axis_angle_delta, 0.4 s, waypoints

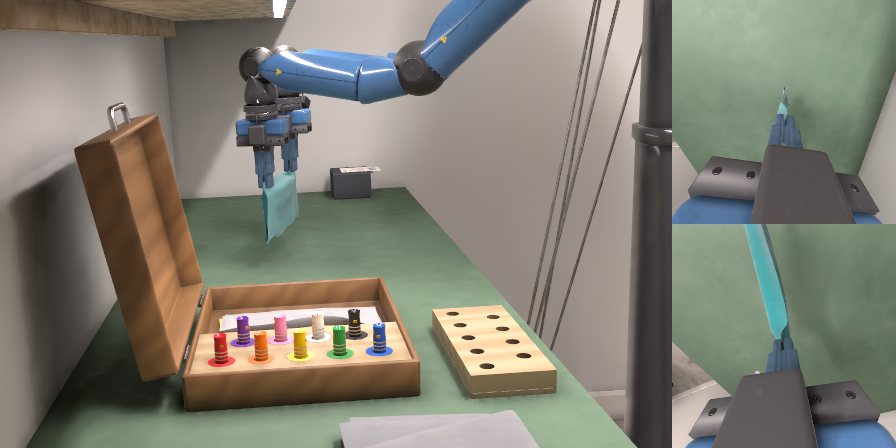R 651 -91 181, 0 0 -100, 100 -1 0, 3. L 653 108 181, 0 0 -100, 100 -1 0, 2. Base. Camera 217 1651 449, 19 -96 -22, -98 -18 -4

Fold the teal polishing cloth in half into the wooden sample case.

right position: 0.0 0.0 0.0; gripper: 0.5
left position: 0.0 0.0 0.0; rotation: 0.00 -0.92 -0.40 0.1; gripper: 0.1
base: -2.8 10.1 -4.9
